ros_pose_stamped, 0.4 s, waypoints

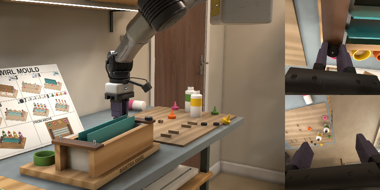R 250 -500 516, 0 0 -100, -49 -87 0, 94. L 432 230 121, 1 0 -100, 54 84 1, 23. Base. Camera 307 1485 388, 4 -99 -16, -100 -4 0
right_pose: {position: {x: 0.2501, y: -0.5003, z: 0.5164}, orientation: {x: 0.967, y: -0.253, z: 0.000, w: 0.001}}
right_gripper: {position: 0.0940}
left_pose: {position: {x: 0.4323, y: 0.2298, z: 0.1205}, orientation: {x: 0.280, y: 0.960, z: 0.002, w: 0.004}}
left_gripper: {position: 0.0229}
base: {forward: 0.0000, left: 0.0000, turn_left: 0.000}

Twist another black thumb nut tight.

right_pose: {position: {x: 0.2497, y: -0.5002, z: 0.5162}, orientation: {x: 0.967, y: -0.253, z: 0.000, w: 0.001}}
left_pose: {position: {x: 0.4302, y: 0.2299, z: 0.1209}, orientation: {x: 0.277, y: 0.961, z: 0.001, w: -0.001}}
left_gripper: {position: 0.0379}
base: {forward: -0.0001, left: -0.0002, turn_left: 0.000}
